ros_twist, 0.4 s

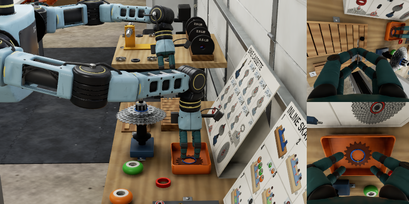R 581 -137 34, 0 0 -100, 0 -100 0, 57, tips 18 -37 120, 19 37 119, -19 37 120, -19 -37 119. L 527 198 147, 8 -43 -90, -2 -90 43, 0, tips 19 5 130, 19 -6 130, -19 -5 131, -19 6 130. Base. Camera 502 -1459 682, -1 94 -35, 100 1 -2

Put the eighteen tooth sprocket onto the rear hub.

right_twist: {linear: {x: -0.001, y: 0.001, z: 0.059}, angular: {x: 0.00, y: 0.00, z: -0.13}}
right_gripper: {position: 0.057}
right_thumb: {thumb_x: 0.000, thumb_y: 0.000, thumb_z: 0.000}
right_index: {index_x: 0.000, index_y: 0.000, index_z: 0.000}
right_middle: {middle_x: 0.000, middle_y: 0.000, middle_z: 0.000}
right_ring: {ring_x: 0.000, ring_y: 0.000, ring_z: 0.000}
left_twist: {linear: {x: -0.064, y: -0.115, z: 0.056}, angular: {x: -0.89, y: 0.05, z: -0.05}}
left_gripper: {position: 0.000}
left_thumb: {thumb_x: 0.000, thumb_y: 0.000, thumb_z: 0.000}
left_index: {index_x: 0.000, index_y: 0.000, index_z: 0.000}
left_middle: {middle_x: 0.000, middle_y: 0.000, middle_z: 0.000}
left_ring: {ring_x: 0.000, ring_y: 0.000, ring_z: 0.000}
cmd_vel: {linear: {x: 0.000, y: 0.000}, angular: {z: 0.000}}
